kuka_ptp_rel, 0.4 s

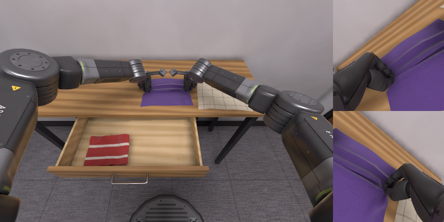R joints 73 21 -82 64 45 -55 54, 657 -102 837, 1 5 -100, 100 1 1, 0, tips 15 40 123, 21 49 125, 5 50 124, -13 47 122, -28 49 109. L joints 93 16 -121 65 65 -39 73, 654 93 837, 1 -5 -100, -100 -1 -1, 0, tips 16 -34 124, 22 -47 125, 3 -46 125, -13 -47 121, -28 -49 109. Torso joints 296. Base. Head 0 50. Camera 89 0 1379, 61 0 -79, 0 -100 0

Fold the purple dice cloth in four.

R: PTP_REL {A1 -0.26, A2 -0.29, A3 0.00, A4 -0.71, A5 -0.03, A6 0.44, A7 -0.25}
R: GRIP(0.3)
L: PTP_REL {A1 -0.39, A2 -0.23, A3 0.06, A4 -0.65, A5 0.13, A6 0.20, A7 -0.34}
